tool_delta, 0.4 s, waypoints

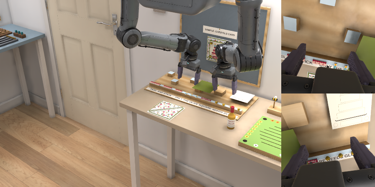R 389 882 1598, 8 100 -6, 78 -9 -62, 93. L 220 882 1731, -7 100 6, 79 9 -61, 93. Base. Camera 963, -2 48 87, 100 4 0

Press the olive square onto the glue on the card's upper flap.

R415442496501500499501 L415446507500500501501 B500500500
